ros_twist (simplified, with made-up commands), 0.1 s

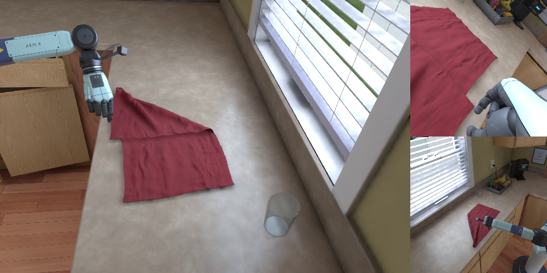R 30 570 976, 0 0 -100, 94 -33 0, 11, tips 15 28 124, 15 64 125, 6 43 74, -10 40 66, -22 39 60. Camera 808 187 1614, -51 56 -65, 70 72 7

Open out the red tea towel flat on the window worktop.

twist: {linear: {x: 0.036, y: -0.033, z: -0.017}, angular: {x: 0.01, y: 0.00, z: -0.30}}
gripper: {position: 0.011}
thumb: {thumb_x: 0.000, thumb_y: 0.000, thumb_z: 0.000}
index: {index_x: 0.000, index_y: 0.000, index_z: 0.000}
middle: {middle_x: 0.000, middle_y: 0.000, middle_z: 0.000}
ring: {ring_x: 0.000, ring_y: 0.000, ring_z: 0.000}
little: {little_x: 0.000, little_y: 0.000, little_z: 0.000}
